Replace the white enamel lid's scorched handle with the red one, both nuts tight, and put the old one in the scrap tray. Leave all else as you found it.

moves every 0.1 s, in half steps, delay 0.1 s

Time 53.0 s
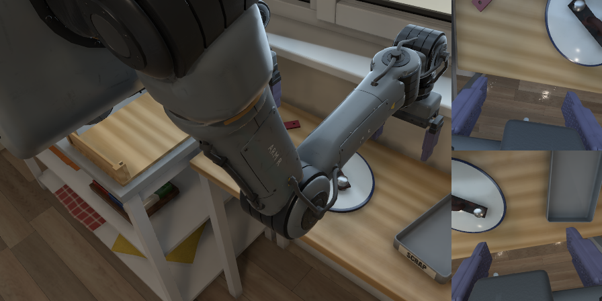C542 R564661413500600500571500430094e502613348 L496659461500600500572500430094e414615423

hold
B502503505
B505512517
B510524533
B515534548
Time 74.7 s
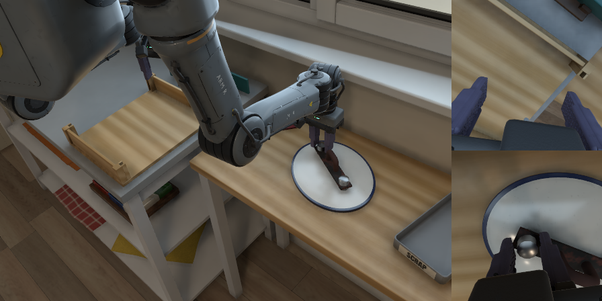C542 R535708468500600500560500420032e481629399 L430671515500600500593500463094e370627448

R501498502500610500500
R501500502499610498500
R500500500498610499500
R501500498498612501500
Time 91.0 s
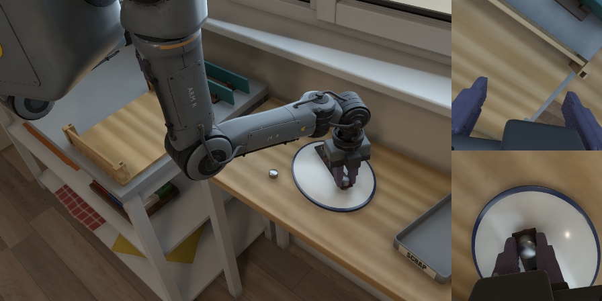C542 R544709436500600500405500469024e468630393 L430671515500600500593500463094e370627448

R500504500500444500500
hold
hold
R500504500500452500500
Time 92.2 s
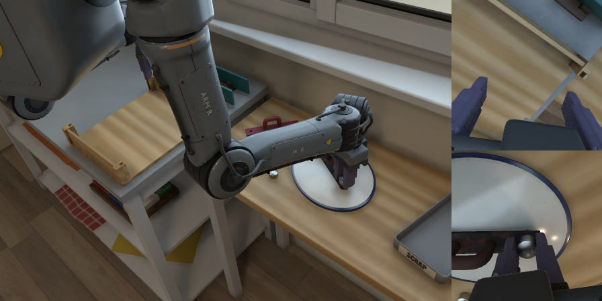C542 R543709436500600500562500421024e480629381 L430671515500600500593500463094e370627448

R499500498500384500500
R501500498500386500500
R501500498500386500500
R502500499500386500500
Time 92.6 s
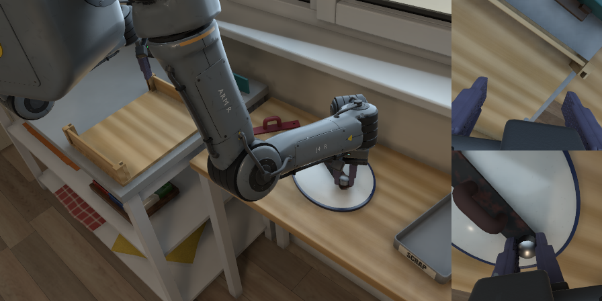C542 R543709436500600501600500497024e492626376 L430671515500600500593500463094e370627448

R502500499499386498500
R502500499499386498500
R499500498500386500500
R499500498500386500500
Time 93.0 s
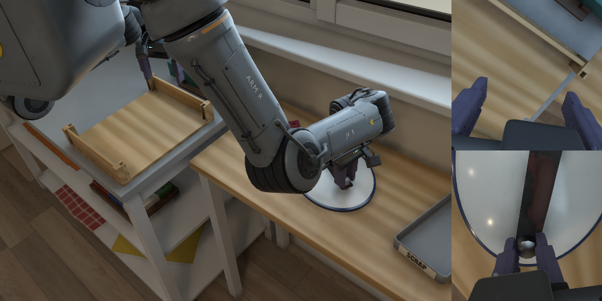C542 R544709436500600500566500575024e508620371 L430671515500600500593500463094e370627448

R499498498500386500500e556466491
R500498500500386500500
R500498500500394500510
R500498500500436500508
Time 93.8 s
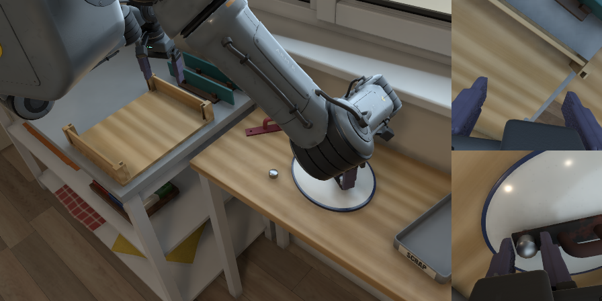C542 R543708436500600500477500597032e521611369 L430671515500600500593500463094e370627448

R500502500500508500500
R500502500500550500500e475518499
R500500500500594500500
R498500499500610500500
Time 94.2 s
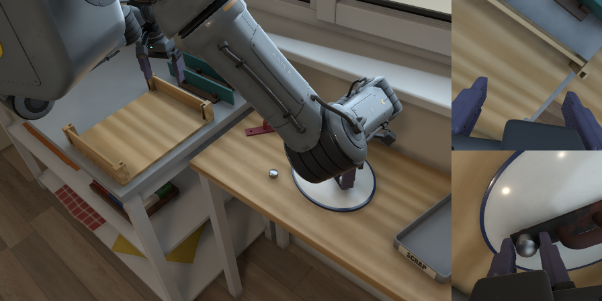C542 R544708436500600500515500599032e516614369 L430671515500600500593500463094e370627448

R500500500500614500500e440536508
R500500500498614501500
R498502501498614501500
R501500502499614498500e431532521
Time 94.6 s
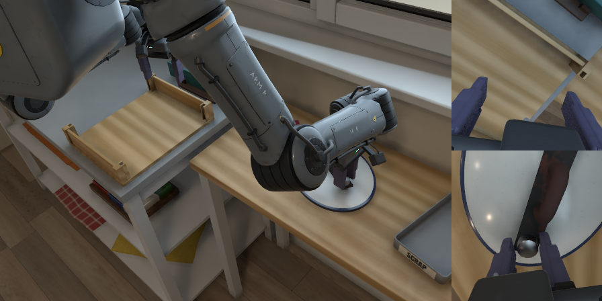C542 R543708436499600500586501551032e503622372 L430671515500600500593500463094e370627448

R502500499499614498500
R499502498500614500500
R500500500500612500500
R501500502499612498500
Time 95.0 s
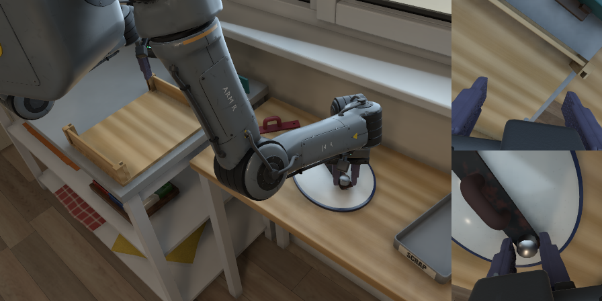C542 R543709436499600501594501466032e488627378 L430671515500600500593500463094e370627448

R501500502498614499500
R500500500498614501500
R501498502499612498500
R501498502499612498500
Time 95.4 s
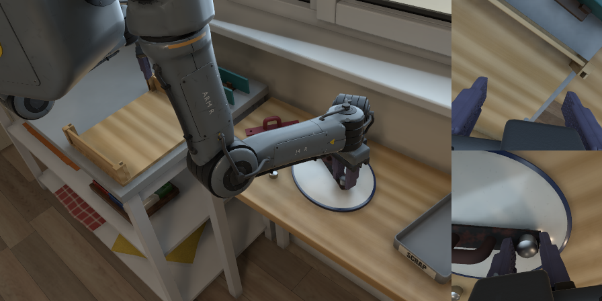C542 R543709436499600500533500406032e477629383 L430671515500600500593500463094e370627448

R502500499499614498500
R502500499499614498500
R500500500499612498500
R500500500499612498500
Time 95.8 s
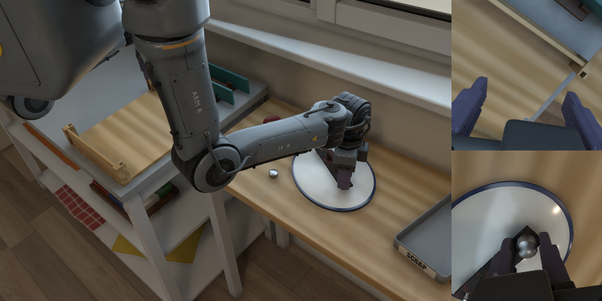C542 R543709436500600500448500415032e471630387 L430671515500600500593500463094e370627448

R501500502500614500500
R501500502500614500500
R502500499498604499468e498500521
R500500500498564499500
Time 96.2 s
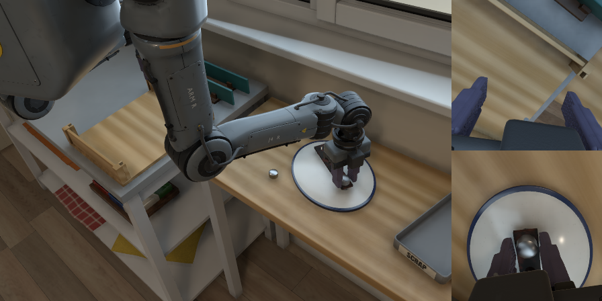C542 R543709436500600500401500484032e468630394 L430671515500600500593500463094e370627448

hold
R500500500500502500500
hold
hold
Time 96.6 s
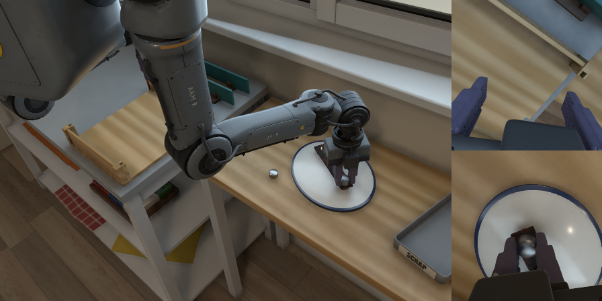C542 R543709436500600500400500493023e468630394 L430671515500600500593500463094e370627448

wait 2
R502500499500450500500
R502500499500402500500
R499500498500386500500
R499500498500384500500
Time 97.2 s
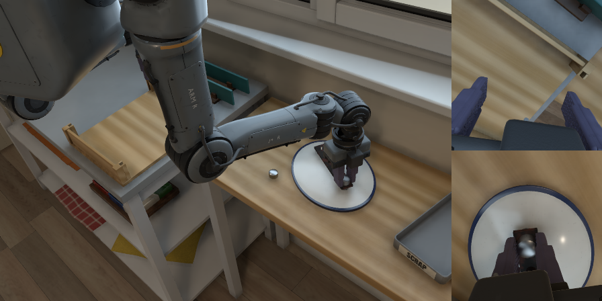C542 R543709436500600500414500448023e469630390 L430671515500600500593500463094e370627448

R500500500500384500500
R500500500500384500500
R502500499500384500500e528498474
R502500499500386500500
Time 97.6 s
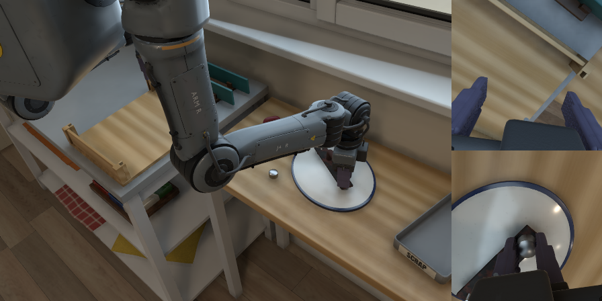C542 R543708436500600500486500401023e474630384 L430671515500600500593500463094e370627448

R502500499500386500500
R500500500500384500500
R500500500500384500500
R500500500500384500500
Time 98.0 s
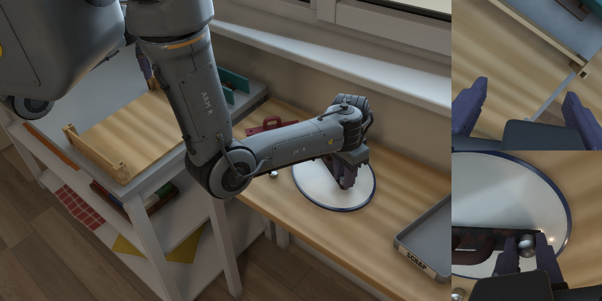C542 R543708436500600500568500427023e482629380 L430671515500600500593500463094e370627448

R500500500500386500500
R500498500500386500500
R500498500500384500500
R502498499500384500500
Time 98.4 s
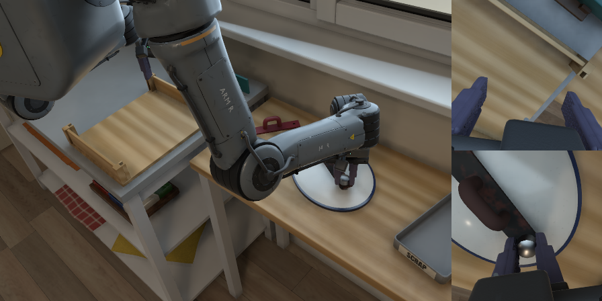C542 R543708436500600500600500506023e495625375 L430671515500600500593500463094e370627448

R502498499500386500500
R500498500500386500500
R500498500500384500500
R500498500500386500500
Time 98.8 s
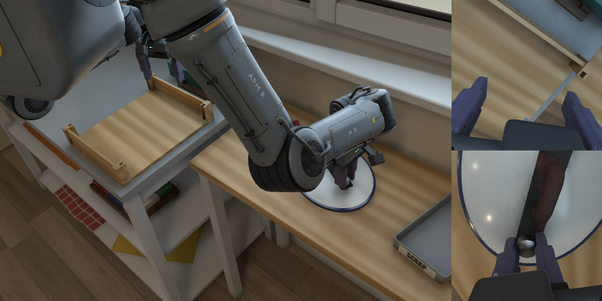C542 R543708436500600500558500582023e511618370 L430671515500600500593500463094e370627448

R500498500500386500500
R500498500500394500510e545468496
R500500500500436500509
hold
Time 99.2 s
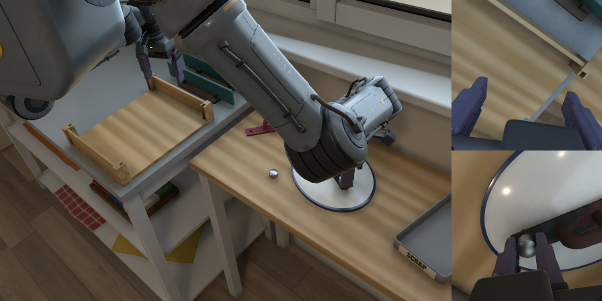C542 R544708436500600500481500598023e521611370 L430671515500600500593500463094e370627448

R500500500500498500500
hold
hold
R500500500500508500500
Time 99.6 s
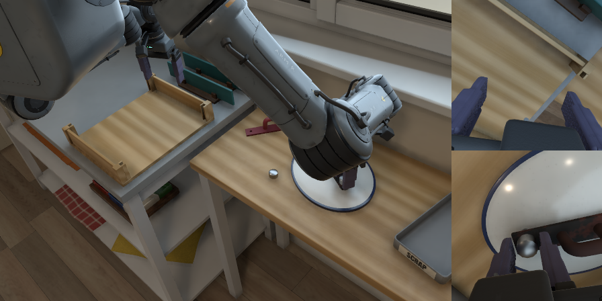C542 R544708436500600500477500597032e521611370 L430671515500600500593500463094e370627448

R500500500500550500500
R498500501500594500500
R498500501500610500500e447536502
R500500500500614500500
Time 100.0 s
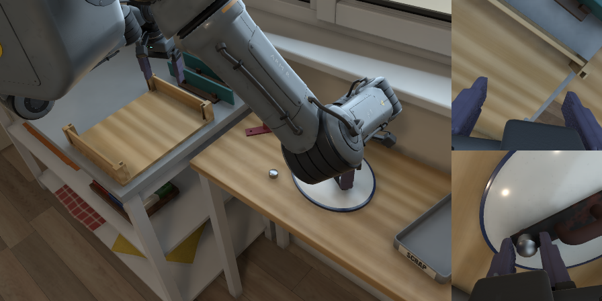C542 R543708436500600500525500597032e513616370 L430671515500600500593500463094e370627448

R500500500500614500500
R500500500499614498500e434534516
R500500500500614500500
R498502501500614500500
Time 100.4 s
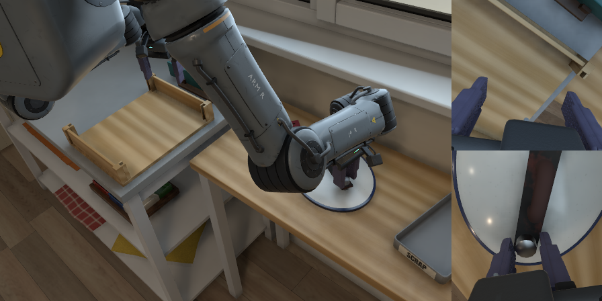C542 R543708436500600500591500541032e499624373 L430671515500600500593500463094e370627448

R502500501498612499500
R501500502498612501500
R500500500500614500500
R500500500499614498500
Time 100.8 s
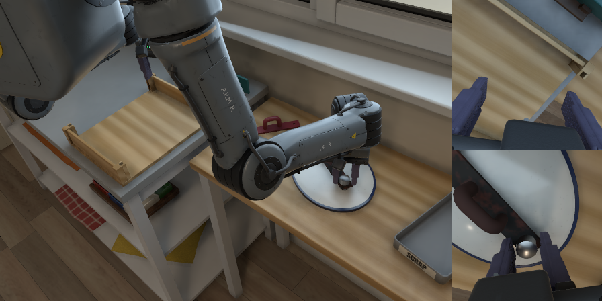C542 R543708436499600500590501456032e485628379 L430671515500600500593500463094e370627448

R500500500499614498500
R501498502499614498500
R501498502499612498500
R502500499500612500500
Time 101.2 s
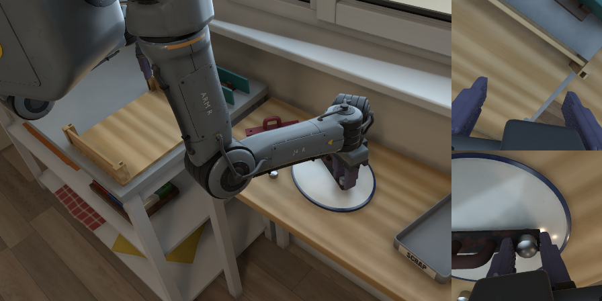C542 R543708436500600500522500402032e475630383 L430671515500600500593500463094e370627448

R502500499500612500500
R501500502498612499500
R501500502498612499500
R500500500499614498500
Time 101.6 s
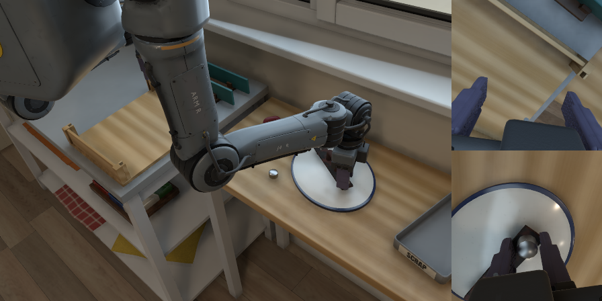C542 R543708436499600500439500421032e470630389 L430671515500600500593500463094e370627448

R500500500500614500500
R500500500498606501468
R500500500498564499500
R502500499
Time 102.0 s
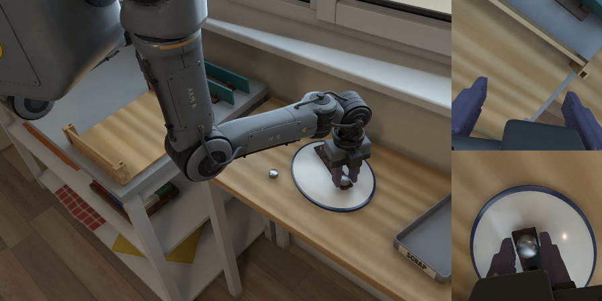C542 R543708436499600500400499490032e468630394 L430671515500600500593500463094e370627448

hold
R501500498500500500500
hold
hold
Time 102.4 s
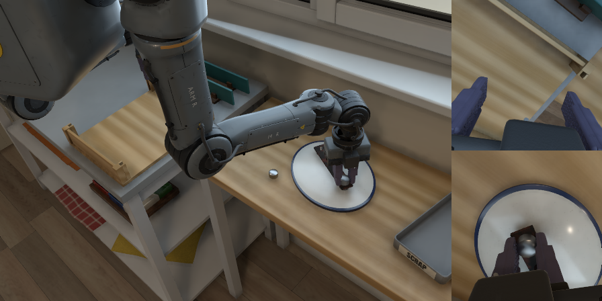C542 R543708436500600500400500494024e468630394 L430671515500600500593500463094e370627448

hold
R502500499500450500500
R502500499500400500500
R500500500500386500500
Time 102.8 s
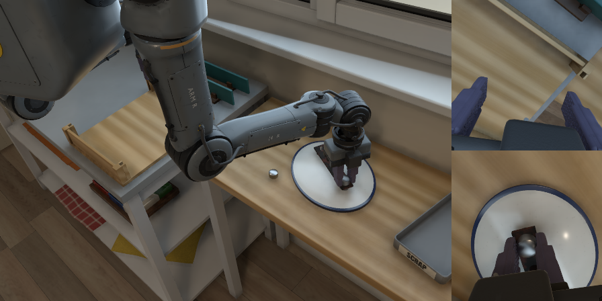C542 R543708436500600500409500458024e469630391 L430671515500600500593500463094e370627448

R500500500500384500500
R500500500500384500500e518500468
R500500500500384500500
R500500500500384500500
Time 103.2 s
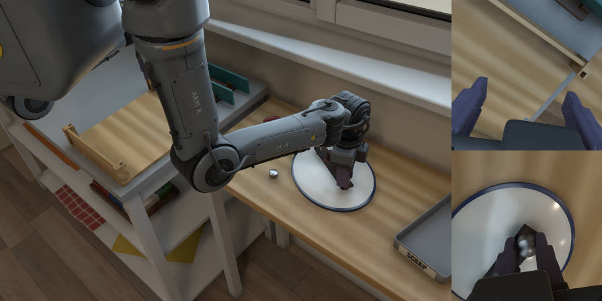C542 R543708436500600500475500403024e473630385 L430671515500600500593500463094e370627448

R500500500500384500500
R500500500500384500500
R500500500500384500500
R500500500500384500500e550492478
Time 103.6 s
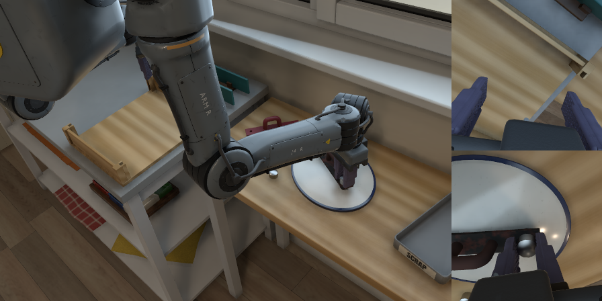C542 R543708436500600500560500420024e479629381 L430671515500600500593500463094e370627448

R500500500500384500500
R500500500500384500500
R500498500500386500500
R500498500500386500500
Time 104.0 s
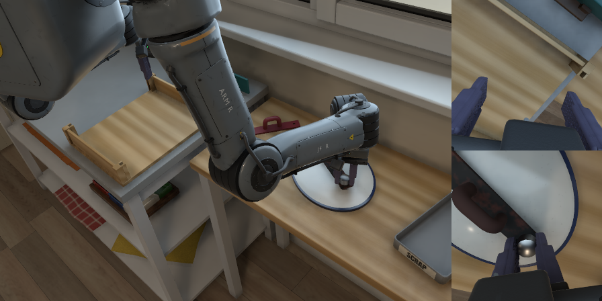C542 R543708436500600500600500496024e492626375 L430671515500600500593500463094e370627448

R500498500500386500500
R500498500500384500500
R500498500500384500500
R500498500500386500500e559466488
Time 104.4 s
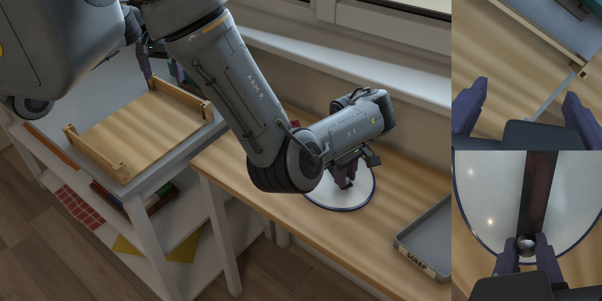C542 R544708436500600500566500575024e508619370 L430671515500600500593500463094e370627448

R500498500500386500500
R500498500499386498500
R500498500499394498510
R500498500500436500508
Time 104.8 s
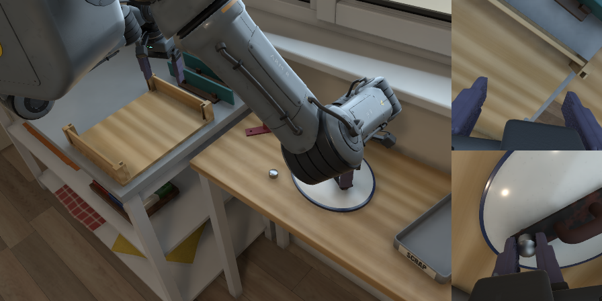C542 R543708436500600500486500599024e520611369 L430671515500600500593500463094e370627448

R500500500500478500500
hold
hold
hold
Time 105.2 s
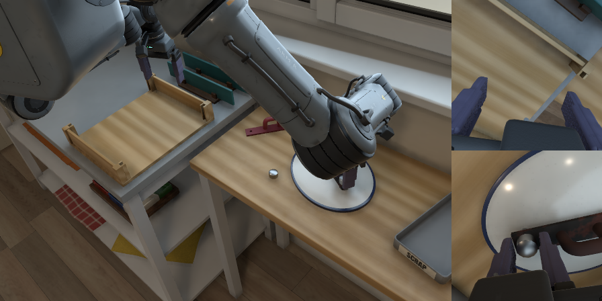C542 R543708436500600500477500597032e522610369 L430671515500600500593500463094e370627448

R500498500500510500500e492508500
R500498500500550500500e473520499
R498500501500592500500
R498502501500612500500
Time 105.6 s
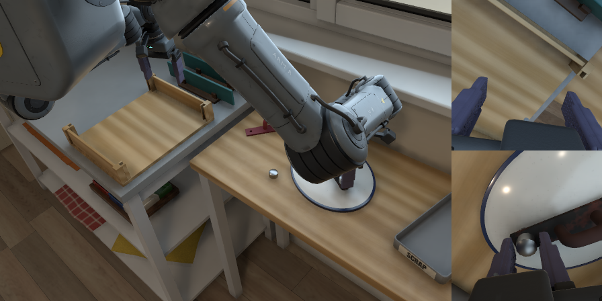C542 R543708436500600500514500599032e516614369 L430671515500600500593500463094e370627448

R500502500500614500500e442536510
R500500500500614500500
R500500500500614500500
R500500500500614500500
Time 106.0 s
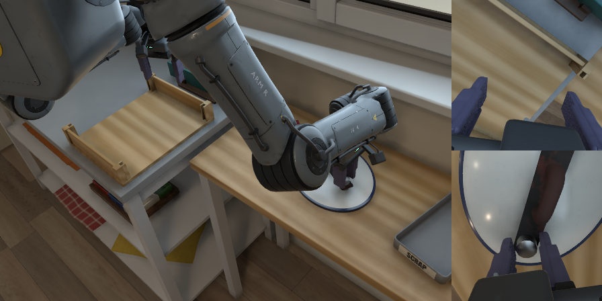C542 R543708436500600500586500551032e503622372 L430671515500600500593500463094e370627448

R500500500500614500500e428530526
R500500500498614501500
R500502500498614499500
R502500501499614498500
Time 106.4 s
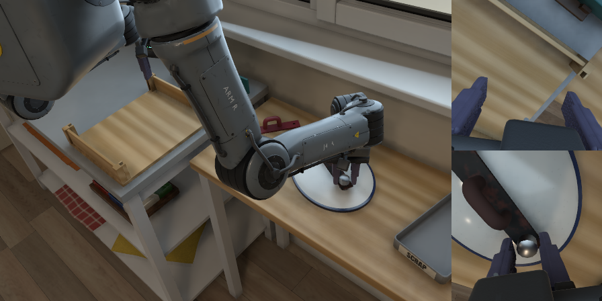C542 R543708436499600500594501466032e488627378 L430671515500600500593500463094e370627448

R500500500499612498500
R500500500499612498500
R501500502499614498500
R501498502500614500500
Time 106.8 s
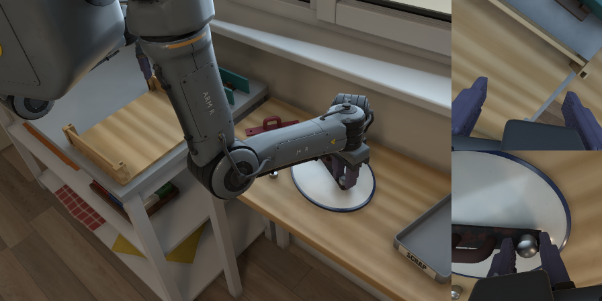C542 R543708436500600500533500406032e477629382 L430671515500600500593500463094e370627448

R502498499500612500500
R502500501499612498500
R501500502498612499500
R500500500498614499500
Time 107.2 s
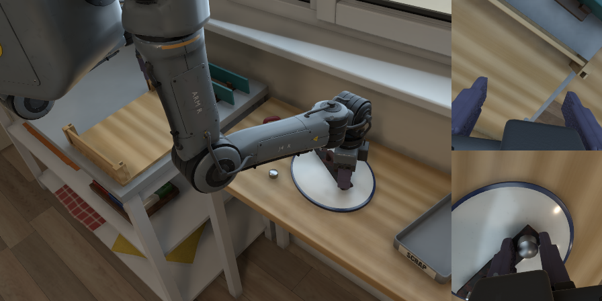C542 R543708436499600500448500415032e471630387 L430671515500600500593500463094e370627448

R500500500499614498500
R500500500500612500500
R500500500500604500469e495500520
R500500500499564498500
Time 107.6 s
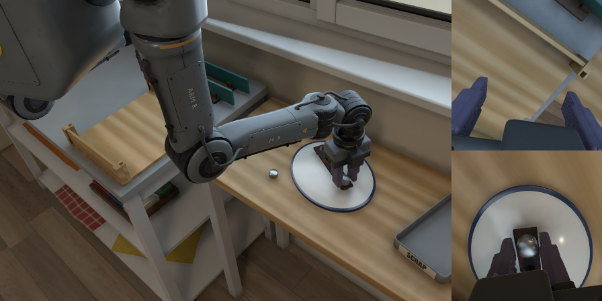C542 R543708436499600501401499484032e468630393 L430671515500600500593500463094e370627448

hold
R500500500498502501500
hold
hold
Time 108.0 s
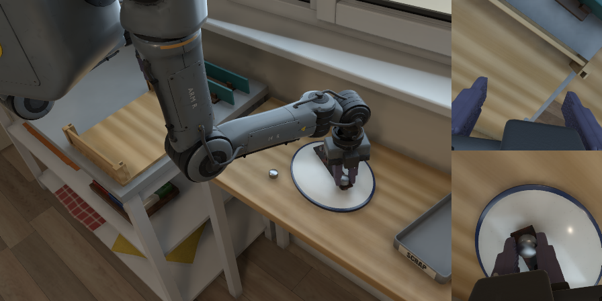C542 R543708436500600500400500493024e469630393 L430671515500600500593500463094e370627448

hold
hold
R502500499500454500500
R502500499502410499500
R500500500502396499500
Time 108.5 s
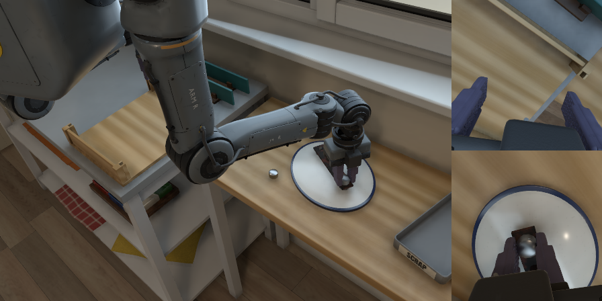C542 R543708436500600500408500460024e469630390 L430671515500600500593500463094e370627448

R500500500500394500500
R500500500500394500500
R500500500500394500500
R502500499500396500500
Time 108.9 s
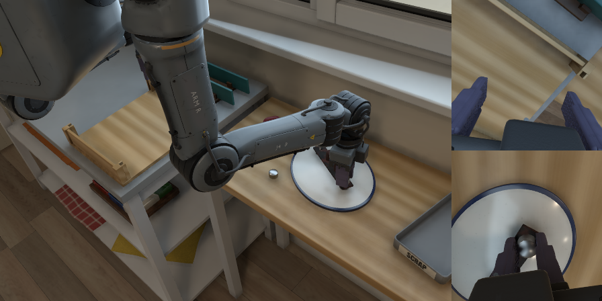C542 R543708436500600500466500406024e472630386 L430671515500600500593500463094e370627448

R501500498500394500500
R501500498500394500500
R502500499500394500500
R502500499500396500500e542494478
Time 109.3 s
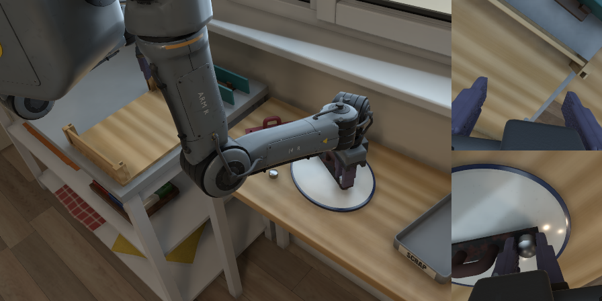C542 R543708436500600500545500411024e478629382 L430671515500600500593500463094e370627448

R500500500500396500500
R500500500500394500500
R500500500500394500500
R502500499500394500500
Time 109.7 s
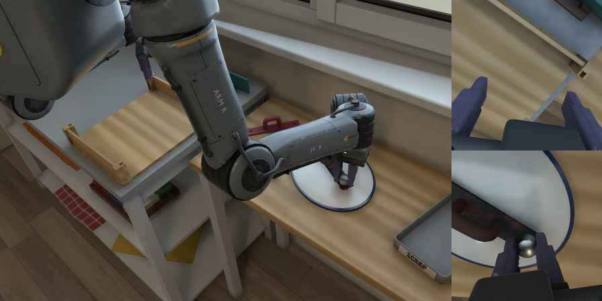C542 R543708436500600500596500472024e489627377 L430671515500600500593500463094e370627448

R502500499500396500500
R500500500500396500500
R500500500500394500500
R500500500500394500500
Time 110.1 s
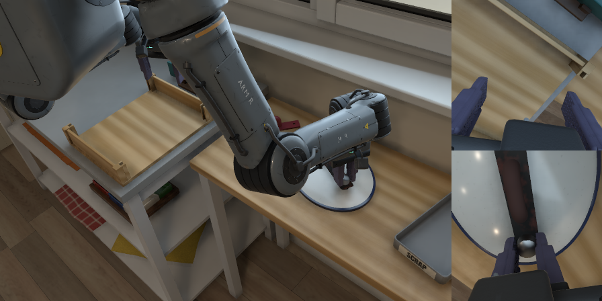C542 R543708436500600500586500551024e503622372 L430671515500600500593500463094e370627448

R500500500500396500500
R500500500500396500500e553470490
R499500498500396500500
R499500498500396500500
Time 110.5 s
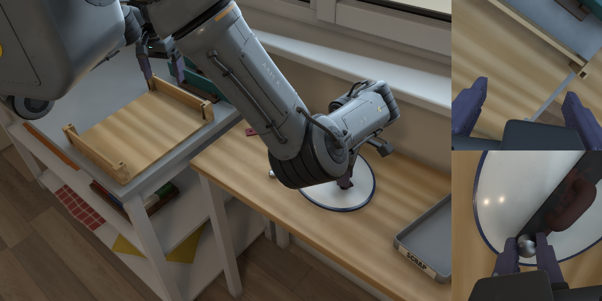C542 R543708436500600500523500597024e516615369 L430671515500600500593500463094e370627448

R500498500500406500500
R500498500500442500500
R500494500
R500490500e498502499
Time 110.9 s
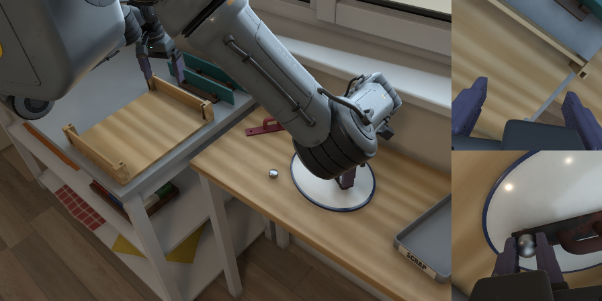C542 R543707436500600500477500597024e522610369 L430671515500600500593500463094e370627448

R500486500500500500500e497502497
R500482500
R502480499
R502486499
